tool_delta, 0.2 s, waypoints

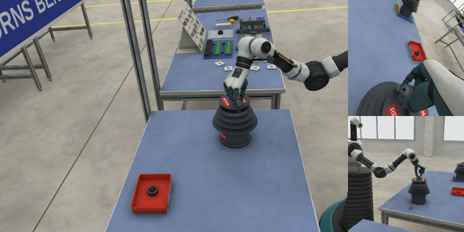R 179 696 1092, 1 100 0, -67 0 -74, 11, tips 15 28 124, 16 65 126, 7 44 67, -10 40 60, -21 40 54. Base. Camera 923, -7 56 83, 99 12 0

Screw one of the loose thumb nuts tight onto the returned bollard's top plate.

R500499500500500555489t502514496i502484495m500500498r500501498l500501499 B500500500
